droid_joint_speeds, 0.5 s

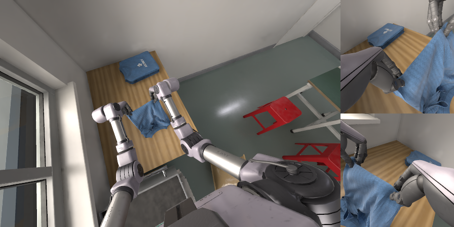R joints 27 -13 81 12 -79 -8, 596 -79 242, -16 29 -94, 95 31 -6, 5, tips 16 29 125, 21 49 125, 5 49 127, -11 49 122, -28 49 109. L joints 28 -11 75 14 -77 -11, 593 94 210, -20 -26 -94, -93 35 11, 4, tips 16 -29 124, 20 -48 125, 5 -48 126, -11 -48 122, -28 -49 109. Torso joints 629. Base. Camera 211 -24 936, 33 -16 -93, -43 -90 0

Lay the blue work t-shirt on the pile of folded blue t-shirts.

[0.17, -0.06, -0.02, -0.10, 0.03, -0.04, 1.00, 0.000, 0.000, 0.000, 0.000, 0.000, 0.000, 0.000, 0.000, 0.000, 0.000, 0.000, 0.000, 0.000, 0.000, 0.000, 0.13, 0.01, 0.09, -0.01, -0.15, 0.07, 1.00, 0.000, 0.000, 0.000, 0.000, 0.000, 0.000, 0.000, 0.000, 0.000, 0.000, 0.000, 0.000, 0.000, 0.000, 0.000, 0.000, 0.000, 0.000, 0.000]
